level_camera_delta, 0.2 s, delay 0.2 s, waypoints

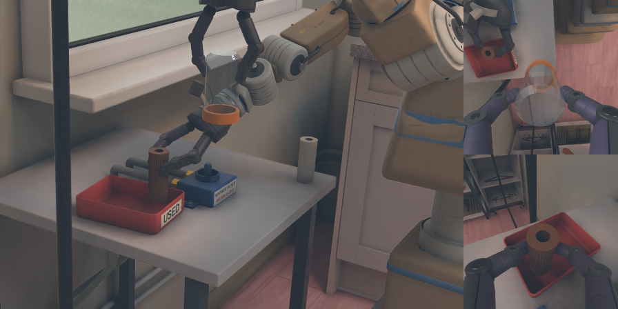R -95 485 1243, -70 54 -48, -57 0 83, 27, tips 0 -21 145, 0 23 146. L 4 287 1137, 0 100 0, 85 0 -53, 46, tips 0 31 145, 0 -31 146. Base. Camera 585, 2 35 94, 100 -6 0

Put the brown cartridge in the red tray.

R501528500500501501486t500539475i500443456 L500500500500501500486t500455476i500560460 B500500500
